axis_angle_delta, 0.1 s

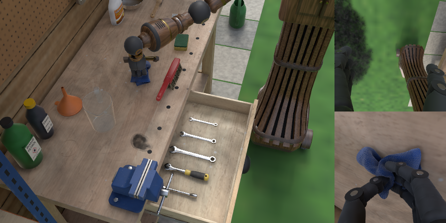R 473 -715 206, -32 -12 -94, 88 34 -35, 3, tips 0 -11 144, 23 1 146, 0 10 147, -23 5 145. L 435 370 454, 0 0 -100, 0 -100 0, 126, tips 0 76 145, 23 -74 147, 0 -74 147, -23 -74 147. Camera 1517 -176 1350, -58 -23 -78, -32 95 -5

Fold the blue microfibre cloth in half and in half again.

right position: 1.4 0.5 -0.1; rotation: 0.35 -0.94 0.00 4.5; gripper: 0.0; thumb: 0.0 0.5 -0.3; index: 0.0 -0.2 -0.1; middle: 0.0 -0.5 -0.2; ring: 0.0 0.0 -0.1
left position: 0.0 0.0 0.0
